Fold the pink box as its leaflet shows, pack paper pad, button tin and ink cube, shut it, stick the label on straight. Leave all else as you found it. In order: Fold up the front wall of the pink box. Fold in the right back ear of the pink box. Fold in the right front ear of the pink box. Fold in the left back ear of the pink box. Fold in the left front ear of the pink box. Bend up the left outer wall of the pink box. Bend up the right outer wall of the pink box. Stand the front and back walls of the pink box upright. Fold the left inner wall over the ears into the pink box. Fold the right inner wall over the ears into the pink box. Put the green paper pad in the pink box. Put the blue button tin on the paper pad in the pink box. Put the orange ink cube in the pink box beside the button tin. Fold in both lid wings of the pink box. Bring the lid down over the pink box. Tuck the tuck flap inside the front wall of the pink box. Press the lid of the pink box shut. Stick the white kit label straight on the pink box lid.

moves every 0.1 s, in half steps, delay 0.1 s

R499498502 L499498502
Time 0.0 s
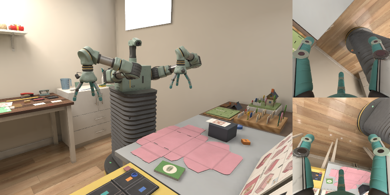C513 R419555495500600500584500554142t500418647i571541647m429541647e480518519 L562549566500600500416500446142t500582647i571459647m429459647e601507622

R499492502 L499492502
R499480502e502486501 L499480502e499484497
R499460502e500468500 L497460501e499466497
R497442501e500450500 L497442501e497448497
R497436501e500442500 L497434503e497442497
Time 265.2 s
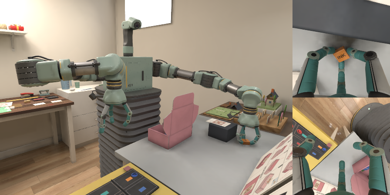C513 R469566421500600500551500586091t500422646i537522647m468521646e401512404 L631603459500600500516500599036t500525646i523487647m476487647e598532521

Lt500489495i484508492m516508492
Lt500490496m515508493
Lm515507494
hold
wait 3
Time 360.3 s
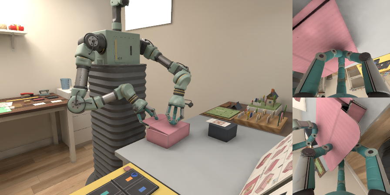C513 R510588491568571480451564559047t500466647i526515646m474515646e406563481 L536584471479595477575500434001t500511644i508499643m495498644e562525554

Lt500495498i495502497m505503496
Lt500485492i482509487m518510486
Lt500478486i474514477m526515476
Rt500500499 Lt500483489i479511483m521513481
Lt500490494i486507491m514508490
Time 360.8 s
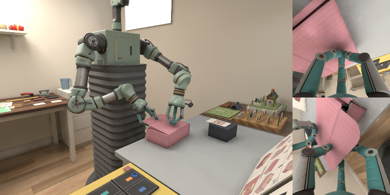C513 R510588491568571480451564559047t500466647i526515646m474515646e406563481 L536584471479595477575500434000t500508643i507500642m496499642e562525554

Lt500497498i494503497m506504496
Rt500501500 Lt500503501i502499502m499499501
Lt500504501i503498502m497498502
hold
Lt500495498i495502497m505502497
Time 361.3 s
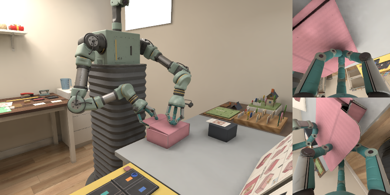C513 R510588491568571480450564559047t500466646i526515646m474515646e406563481 L536584471479595477575500434003t500512644i509499644m494497644e562525554

Lt500485492i483509487m518510486
Lt500477486i473514477m527515476
Lt500484491i480510485m520512484
Lt500492495i488506492m512508491
Lt500498499i496502498m504503498
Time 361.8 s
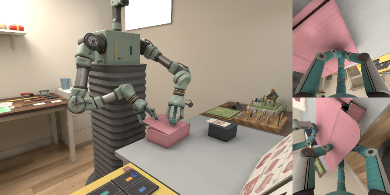C513 R510588491568571480451564559047t500466646i526515646m474515646e406563481 L536584471479595477575500434000t500508643i507500642m496498643e562525554

Lt500504502i503498502m497499502
hold
Lm498500501
Lt500493496i491504495m509506494
Lt500483490i479510485m521512484
